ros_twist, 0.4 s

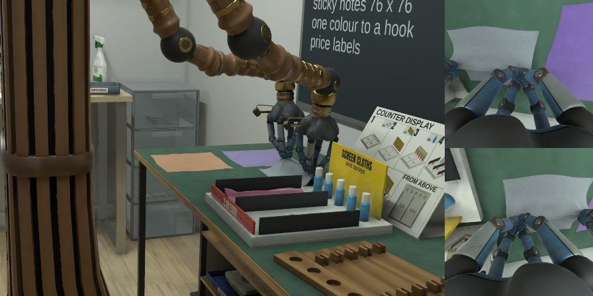R 703 76 64, 0 18 -98, 71 69 12, 0, tips 0 -10 180, 13 -3 182, -1 8 183, -13 1 180. L 704 259 64, 0 -18 -98, -71 70 -13, 0, tips 0 10 180, 11 2 182, -2 -7 182, -14 -1 180. Base. Camera -239 -1584 548, 35 91 -23, 94 -35 4

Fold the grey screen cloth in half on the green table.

right_twist: {linear: {x: 0.001, y: 0.000, z: -0.001}, angular: {x: 0.00, y: 0.00, z: 0.00}}
right_gripper: {position: 0.000}
right_thumb: {thumb_x: 0.000, thumb_y: 0.000, thumb_z: 0.000}
right_index: {index_x: 0.000, index_y: 0.000, index_z: 0.000}
right_middle: {middle_x: 0.000, middle_y: 0.000, middle_z: 0.000}
right_ring: {ring_x: 0.000, ring_y: 0.000, ring_z: 0.000}
left_twist: {linear: {x: 0.000, y: 0.000, z: 0.000}, angular: {x: 0.00, y: 0.00, z: 0.00}}
left_gripper: {position: 0.000}
left_thumb: {thumb_x: 0.000, thumb_y: 0.000, thumb_z: 0.000}
left_index: {index_x: 0.000, index_y: 0.000, index_z: 0.000}
left_middle: {middle_x: 0.000, middle_y: 0.000, middle_z: 0.000}
left_ring: {ring_x: 0.000, ring_y: 0.000, ring_z: 0.000}
cmd_vel: {linear: {x: 0.000, y: 0.000}, angular: {z: 0.000}}
